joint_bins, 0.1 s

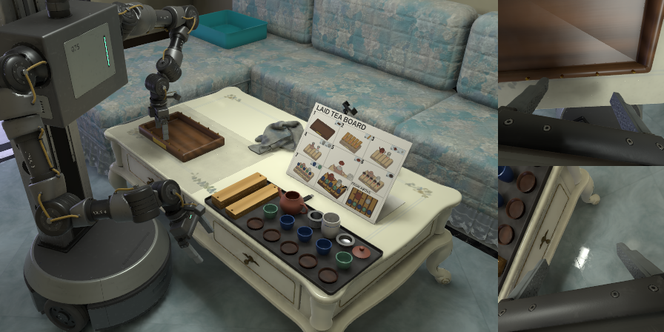R joints 19 16 -17 95 -60 -67 75, 558 -189 547, 47 14 -87, 13 -99 -9, 110. L joints 47 79 -126 139 -22 -55 -21, 114 389 547, 0 0 -100, 70 -72 0, 100. Torso joints 545. Base. Camera 1032 -1146 1505, -28 79 -54, 94 33 0

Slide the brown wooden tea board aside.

128 128 128 128 127 128 128 255 103 130 142 128 146 125 123 232 128 128 128 128
